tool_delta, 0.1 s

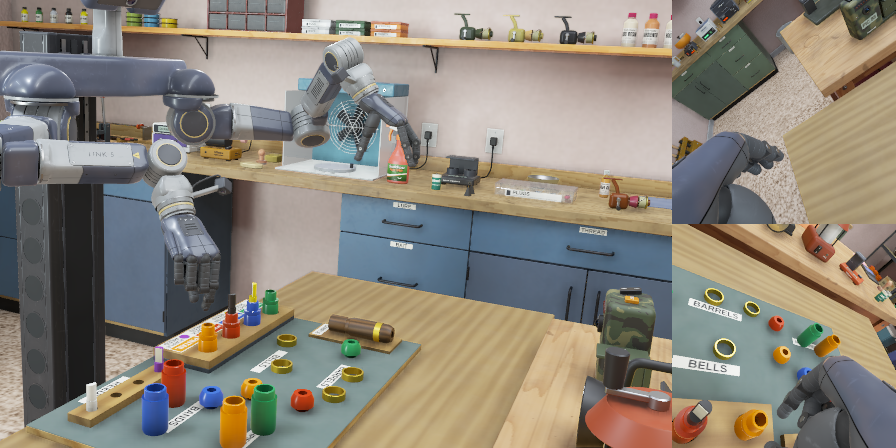R -203 392 1147, 0 100 0, 61 1 -79, 12, tips 15 27 124, 15 66 126, 6 43 74, -10 40 66, -21 39 60. L 116 194 1551, -1 100 0, -95 -1 32, 96, tips 15 12 123, 21 -106 124, 4 -106 125, -13 -107 122, -28 -104 102. Base. Camera 511, 1 22 98, 100 -6 0

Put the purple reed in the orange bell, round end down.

R476509507500499518501t500500501i500500500m500500500r500500500l500500500 L500500500 B500500500
